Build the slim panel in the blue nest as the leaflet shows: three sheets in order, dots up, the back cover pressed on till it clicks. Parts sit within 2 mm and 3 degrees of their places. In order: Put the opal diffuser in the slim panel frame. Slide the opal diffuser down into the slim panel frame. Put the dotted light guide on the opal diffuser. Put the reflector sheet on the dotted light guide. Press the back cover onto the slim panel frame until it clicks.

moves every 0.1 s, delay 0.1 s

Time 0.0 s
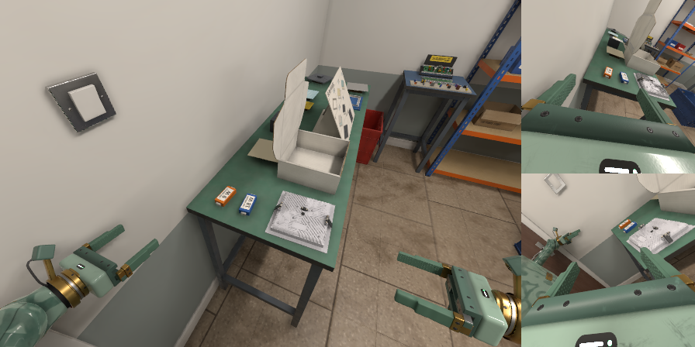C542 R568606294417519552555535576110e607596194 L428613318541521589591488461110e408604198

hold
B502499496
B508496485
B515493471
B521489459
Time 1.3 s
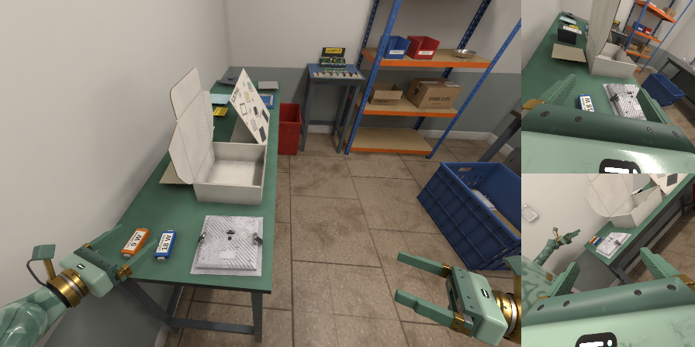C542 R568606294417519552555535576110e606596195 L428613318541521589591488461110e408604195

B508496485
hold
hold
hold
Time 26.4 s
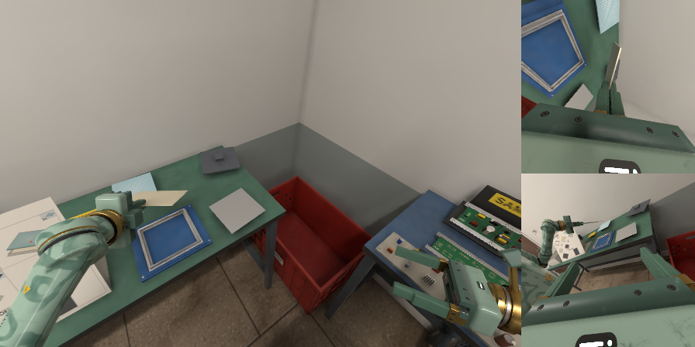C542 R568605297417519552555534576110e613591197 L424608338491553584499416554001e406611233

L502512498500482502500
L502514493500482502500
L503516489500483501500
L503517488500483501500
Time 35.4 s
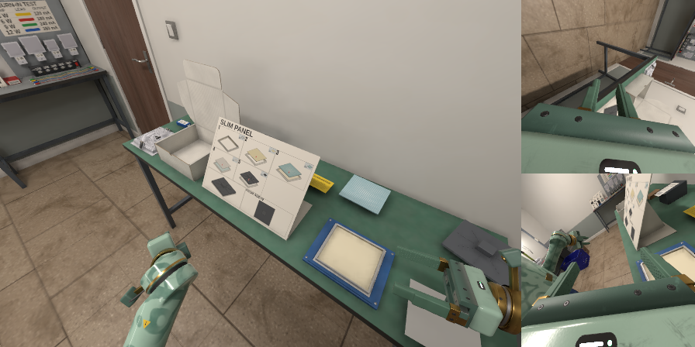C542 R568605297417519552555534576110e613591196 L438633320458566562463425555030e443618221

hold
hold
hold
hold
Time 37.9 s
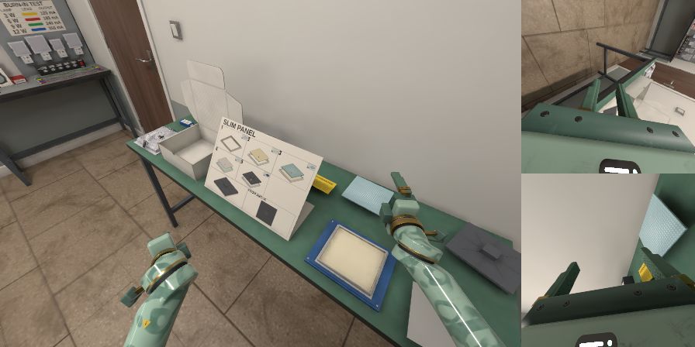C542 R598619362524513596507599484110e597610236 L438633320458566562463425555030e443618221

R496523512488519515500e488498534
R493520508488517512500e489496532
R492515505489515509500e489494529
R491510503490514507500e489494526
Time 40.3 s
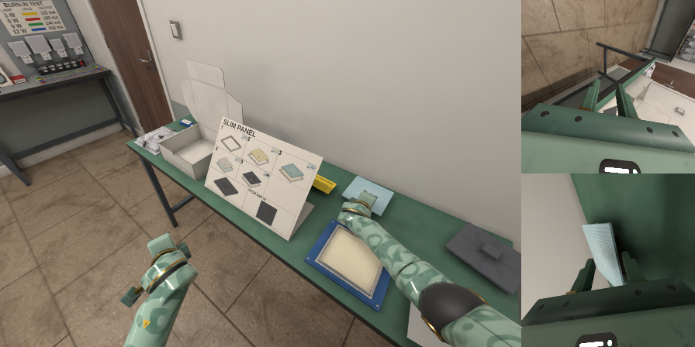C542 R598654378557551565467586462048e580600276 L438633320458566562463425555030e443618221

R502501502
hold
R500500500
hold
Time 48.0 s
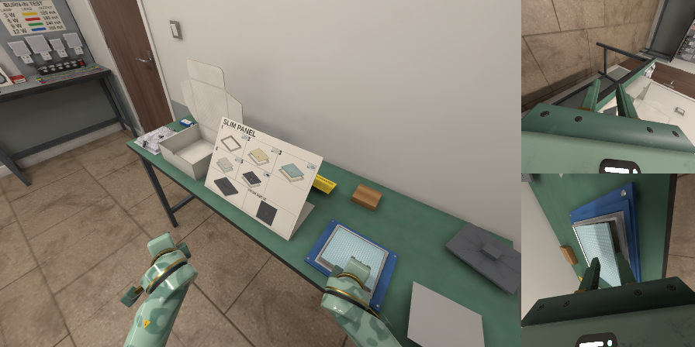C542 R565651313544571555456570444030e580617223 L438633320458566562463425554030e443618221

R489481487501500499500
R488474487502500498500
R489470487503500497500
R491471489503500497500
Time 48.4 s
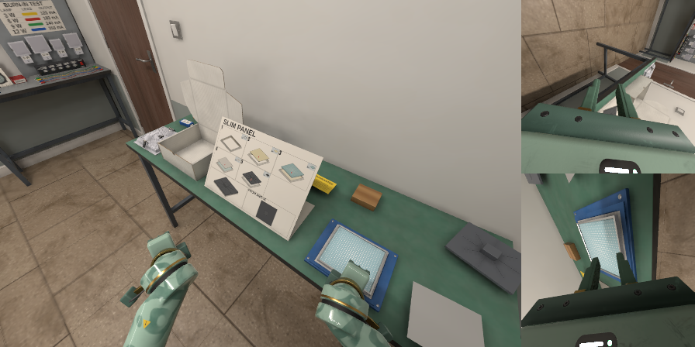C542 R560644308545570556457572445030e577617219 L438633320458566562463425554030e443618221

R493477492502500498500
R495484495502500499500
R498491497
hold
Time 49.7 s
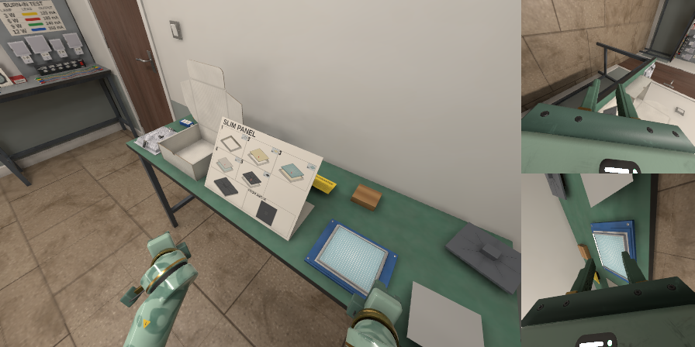C542 R568635292547564561462577449048e587612206 L438633321458566562463425555030e443618221

R536506461502498499500
R536506461502498499500
R536507462502498498500
R536506463502497498500
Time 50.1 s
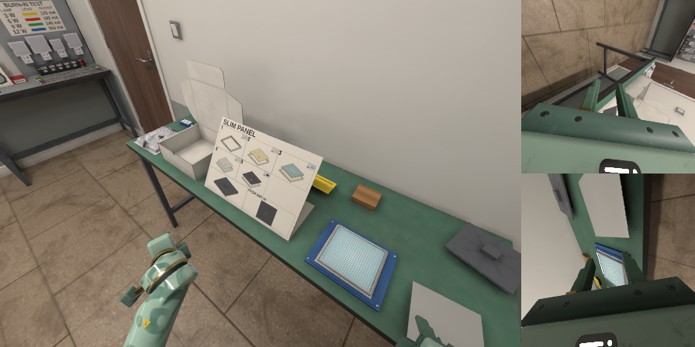C542 R585638275546560565466580450048e610592193 L438633321458566562463425554030e443618221

R534506464502498498500e536448498
R532506467502498498500
R526504474502499498500
R518503481e513479506
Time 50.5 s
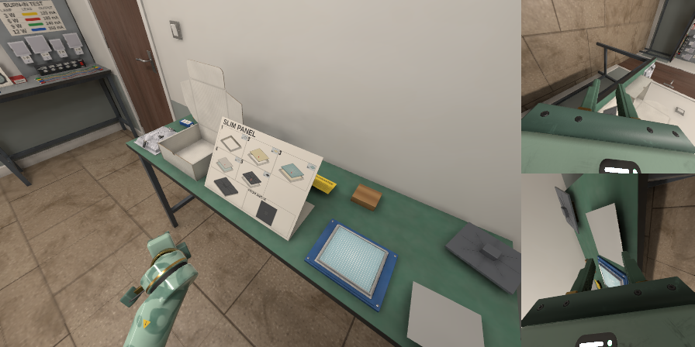C542 R599640261544557569470582451048e625570192 L438633320458566562463425554030e443618221

R510502489501500499500e508490508
R505501496e504497506
Re501500502
hold
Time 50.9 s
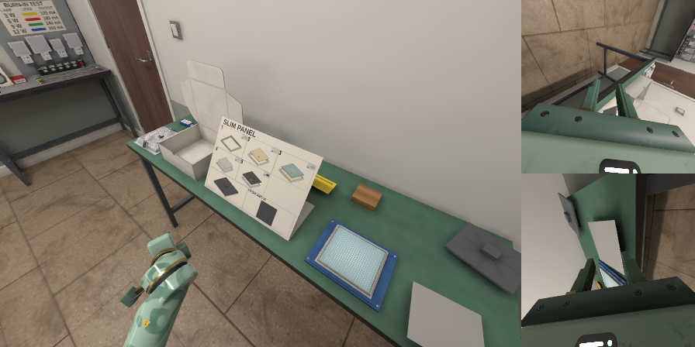C542 R603641257544556570470583452048e629563195 L438633320458566562463425555030e443618221

hold
hold
R502505506
R505511513500501500500
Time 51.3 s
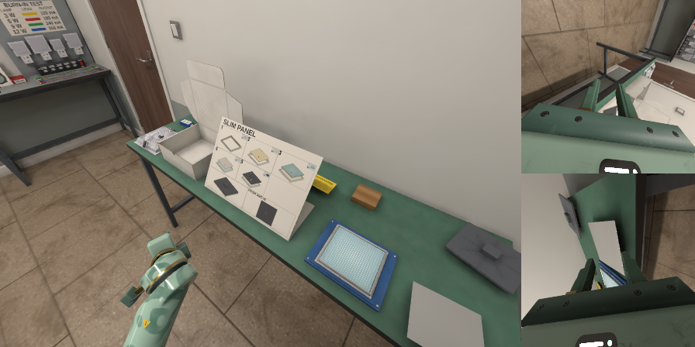C542 R603641257544556570471583452048e629564195 L438633321458566562463425554030e443618221

R509517519
R510520522
R511519522
R511515519
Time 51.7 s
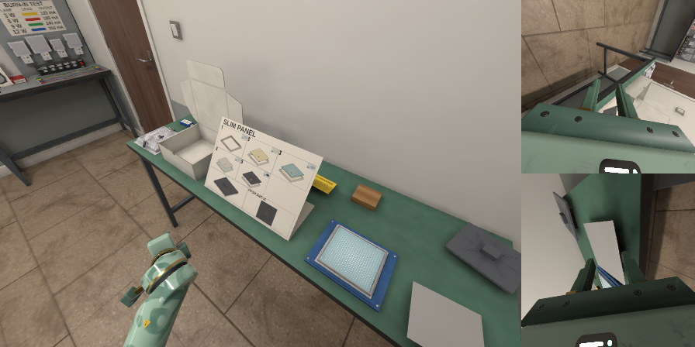C542 R606649266545556570470583453048e628570196 L438633320458566562463425555030e443618221

R509511515499500500500
R507508511
R504505505e501503506
R501502502500500500500e501501504
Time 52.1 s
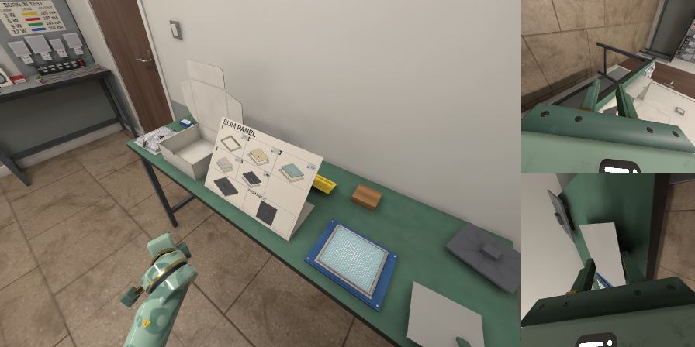C542 R610654272545556569470583452048e627574199 L438633320458566562463425555030e443618221

hold
hold
R500500499
hold
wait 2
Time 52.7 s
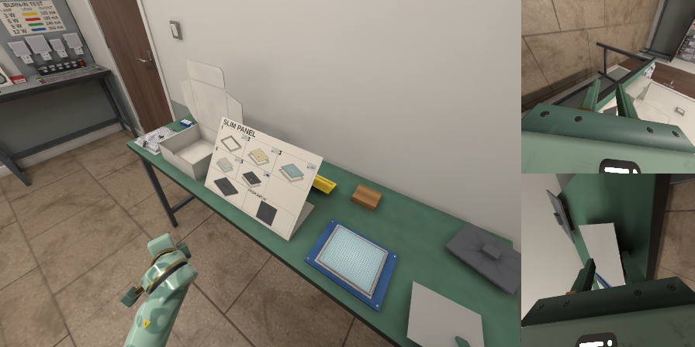C542 R610654272545556570470583452048e628574200 L438633321458566562463425555030e443618221

R498497498500500500476
R497495496500500500460
R497493495500500500464
R497492496
R498491497499500500500
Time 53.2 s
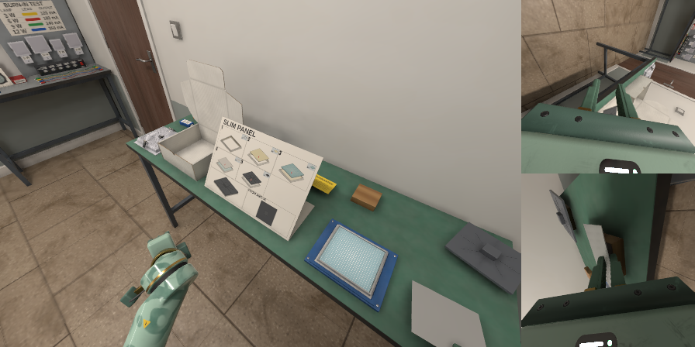C542 R610651271545555570471584454008e628573200 L438633321458566562463425554030e443618221

R501487501500500500500
R503482504500499500500
R504478508499499500500
R498477513499501500500
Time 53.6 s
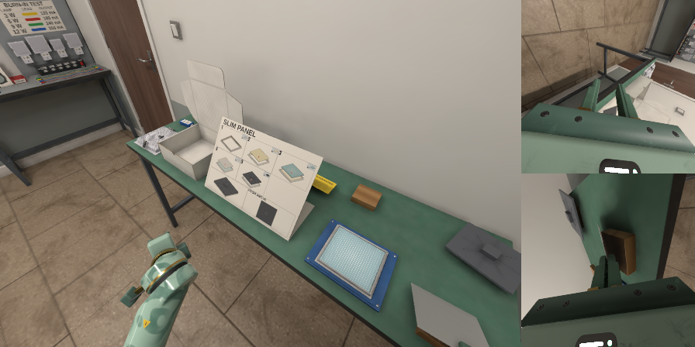C542 R611645272547552572472586457001e630569200 L438633321458566562463425554030e443618221

R492476521501504498500
R486481531503507497500e482537498
R482487539504509496500e469557503
R478491541504509496500e461563511
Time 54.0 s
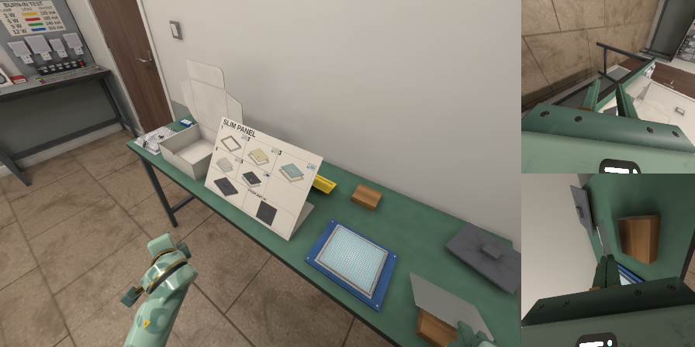C542 R608636281552550570471587460000e628575201 L438633321458566562463425554030e443618221

R474491540503507497500
R470489537501504498500
R466486533500502498500
R463484528498500500500
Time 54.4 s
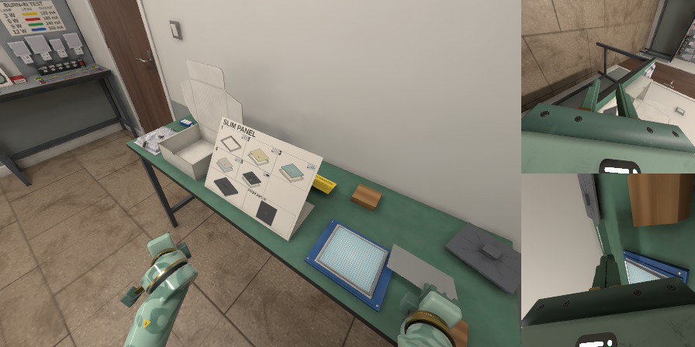C542 R597632298562545565471589466000e610600208 L438633321458566562463425555030e443618221

R461482524496498501500
R461481520495496501500e467521529
R464482517495495501500
R472486512496495501500
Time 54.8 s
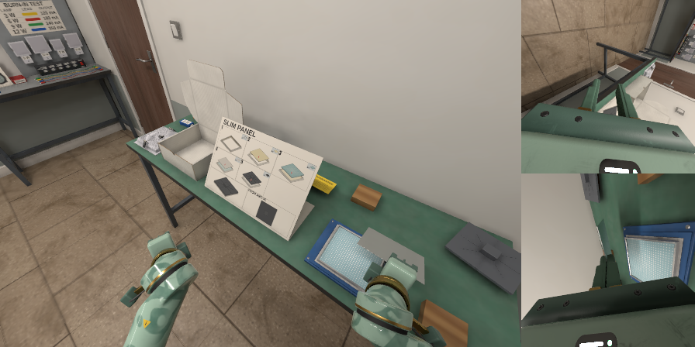C542 R580624309560549563471587460000e593612220 L438633321458566562463425554030e443618221

R481490508497497501500
R490494504498498501500
R496498502
hold
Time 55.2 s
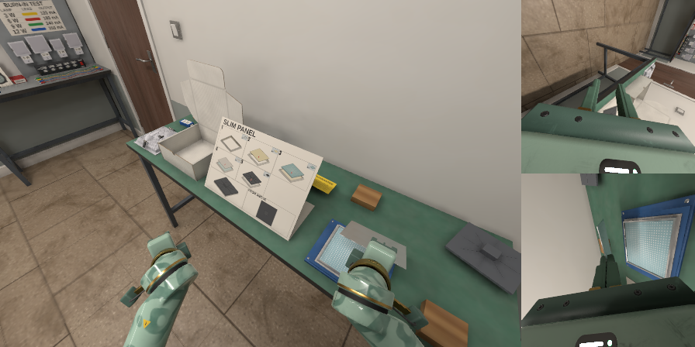C542 R571620313556553564472584454000e584616226 L438633320458566562463425554030e443618221

hold
hold
hold
R499509502
R498520505
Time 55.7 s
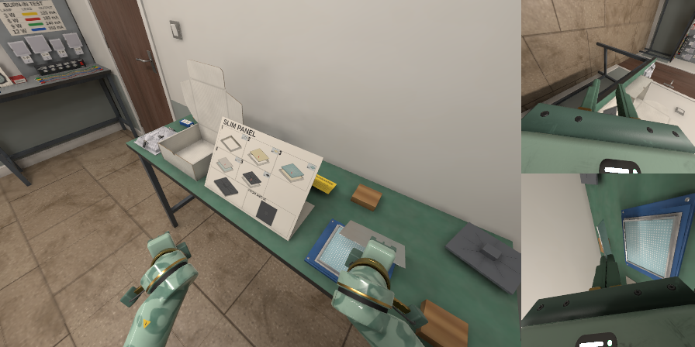C542 R571620313556553564472584454000e584616227 L438633321458566562463425554030e443618221

R497529507
R496535508499500500500e504499506
R497532507e504499507
R499525506
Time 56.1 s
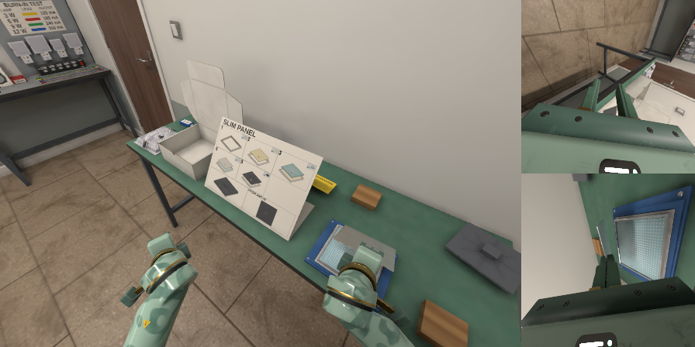C542 R569632316556553563472584454000e585615228 L438633320458566562463425555030e443618221

R499514504
R499506503
R499502505
R499501507
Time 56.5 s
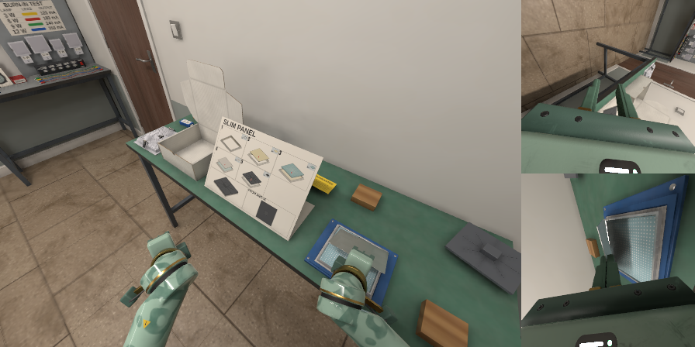C542 R569639318556553563472584454000e586615230 L438633320458566562463425554030e443618221

R500501506501500501500
R501501504501500502500
R502502501502500503500
R503502501502500503500
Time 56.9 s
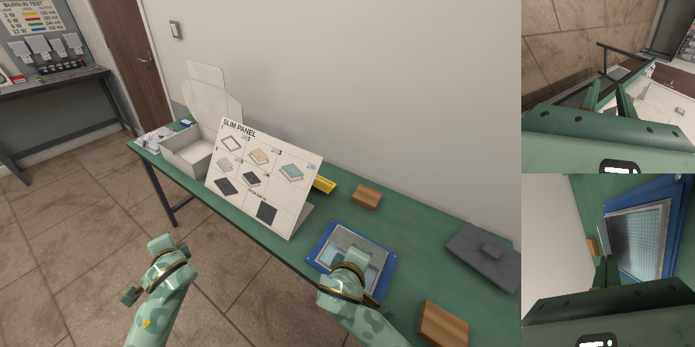C542 R568639321555554564471584454000e586615231 L438633321458566562463425554030e443618221

R503502500502500503500
R503502500502500502530
R503502500502500501500
hold
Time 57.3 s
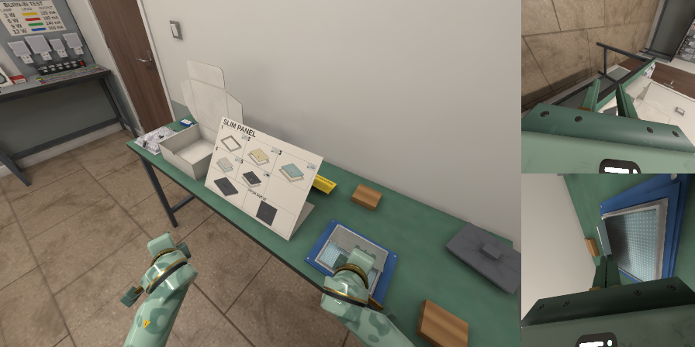C542 R569640320553554565467584457012e588615230 L438633321458566562463425554030e443618221

hold
R499500499499500500500
R499504498496500503500
R499510496493500506500
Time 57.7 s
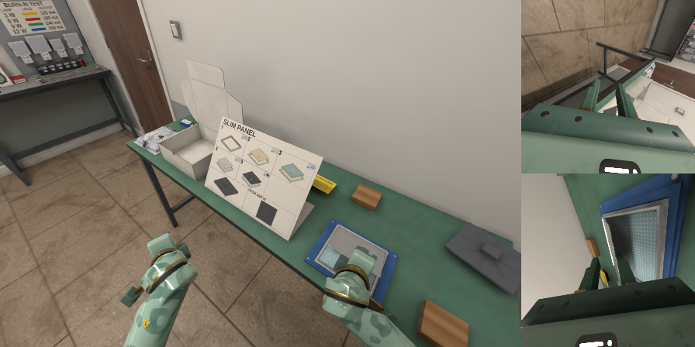C542 R570641320553554565467584457030e588615230 L438633320458566562463425554030e443618221

R497515494491500507500
R495519493491500507500
R495519493493500506500
R496515494494500505500
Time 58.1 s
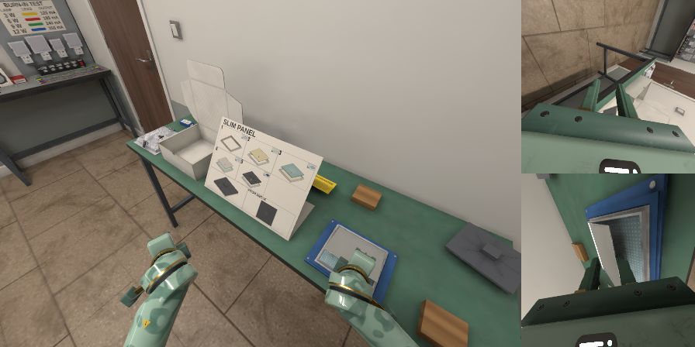C542 R568647318547566558459575448030e587615229 L438633320458566562463425554030e443618221

R496509495e500500500
R496503495
R496500495
R496499495
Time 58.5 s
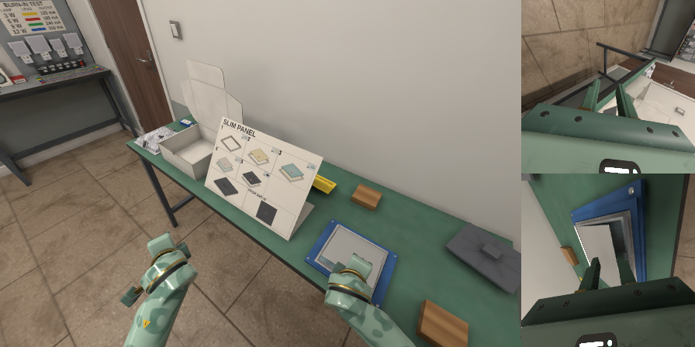C542 R567652316544571555456570444030e586615228 L438633320458566562463425555030e443618221

R496500494
R495499493
R493494491
R490489489
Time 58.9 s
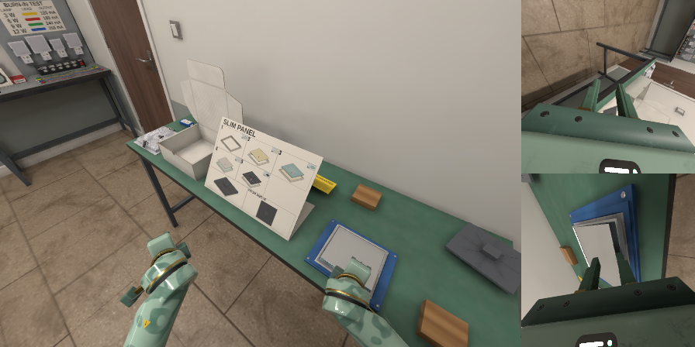C542 R565651313544571555456570444030e585616226 L438633320458566562463425555030e443618221

R489481487501500499500
R488474487503500498500
R489471488503500498500
R491471489503500497500
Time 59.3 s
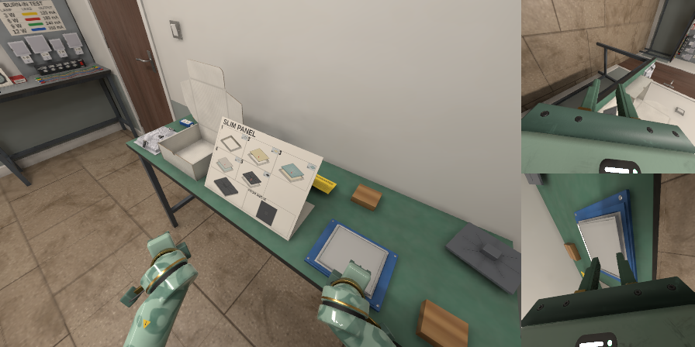C542 R560644308545570556457572445030e581616222 L438633320458566562463425554030e443618221

R494476492e492501497
R496484494
R497491497501500499500
hold
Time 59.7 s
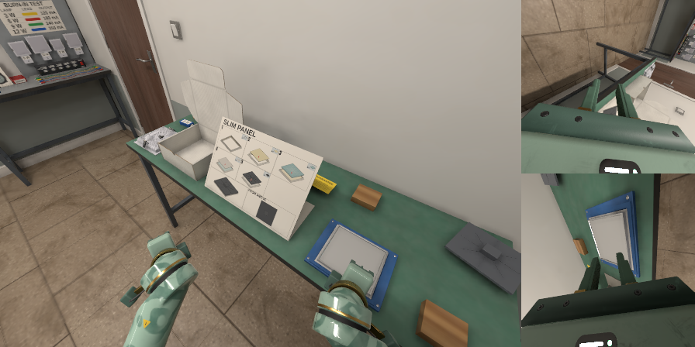C542 R558634304546567558459574447030e577617220 L438633321458566562463425554030e443618221

hold
hold
hold
R509500502499499498530
R519500503497497495500
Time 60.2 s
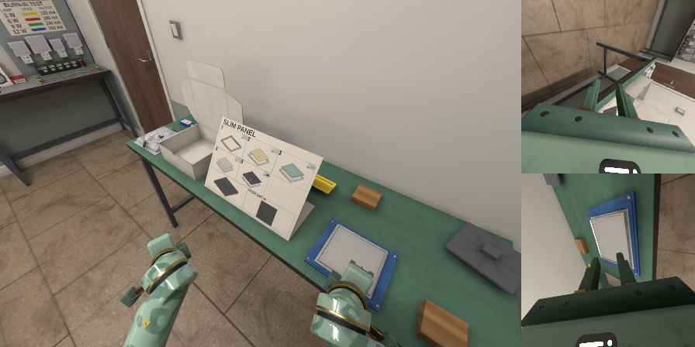C542 R557633304547566558459575448030e577617219 L438633320458566562463425555030e443618221

R530500505495494492500
R539500507493493490500
R545501508492492488500e541486507
R547501509492492488500e545482508
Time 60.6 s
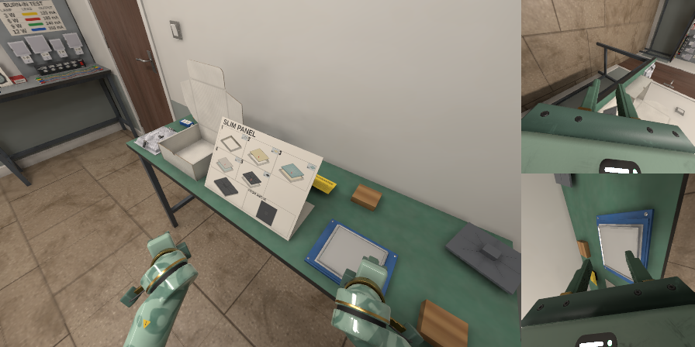C542 R569633306550565557472575440060e587615221 L438633321458566562463425554030e443618221

R548501509491492488500e544478507
R548501509491492487500e542475506
R548501508491492487500e540472506
R548501508490492488500e538470506
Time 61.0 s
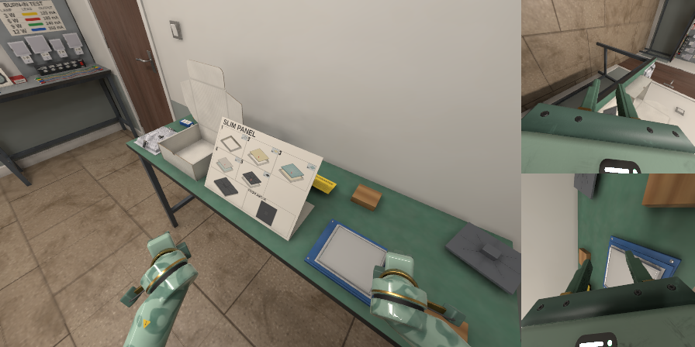C542 R590634310554562556494570428060e606605224 L438633321458566562463425554030e443618221

R547501508490492488500e535469507
R548500508490492488500
R548500508490493488500
R548500508489493488500
